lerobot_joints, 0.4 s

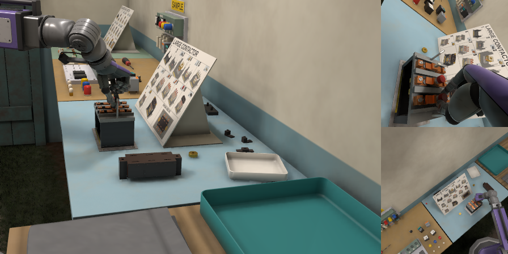R joints 8 89 24 36 -77 -93, 599 32 127, 19 -6 -98, 23 97 -1, 0, tips 15 39 120, 16 64 122, 7 32 70, -8 29 64, -17 30 57. Torso joints 683. Base. Camera 894 -1112 479, -6 94 -34, 100 8 5
{"j1.pos": 7.8, "j2.pos": 89.4, "j3.pos": 23.6, "j4.pos": 36.0, "j5.pos": -76.9, "j6.pos": -92.9, "grip.pos": 0, "thumb_x.pos": 14.9, "thumb_y.pos": 38.6, "thumb_z.pos": 120.1, "index_x.pos": 15.5, "index_y.pos": 63.8, "index_z.pos": 122.2, "middle_x.pos": 6.7, "middle_y.pos": 32.5, "middle_z.pos": 70.3, "ring_x.pos": -8.1, "ring_y.pos": 28.8, "ring_z.pos": 64.3, "little_x.pos": -17.2, "little_y.pos": 30.4, "little_z.pos": 56.5, "t1.pos": 683.2, "forward.pos": 0.0, "left.pos": 0.0, "turn_left.pos": 0.0}

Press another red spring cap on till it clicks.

{"j1.pos": 7.7, "j2.pos": 89.7, "j3.pos": 23.5, "j4.pos": 35.8, "j5.pos": -77.2, "j6.pos": -92.7, "grip.pos": 0, "thumb_x.pos": 18.4, "thumb_y.pos": 59.8, "thumb_z.pos": 109.8, "index_x.pos": 20.1, "index_y.pos": 39.4, "index_z.pos": 113.7, "middle_x.pos": 6.7, "middle_y.pos": 32.5, "middle_z.pos": 70.5, "ring_x.pos": -7.8, "ring_y.pos": 29.3, "ring_z.pos": 62.8, "little_x.pos": -16.4, "little_y.pos": 30.5, "little_z.pos": 56.9, "t1.pos": 683.3, "forward.pos": 0.0, "left.pos": 0.0, "turn_left.pos": 0.0}
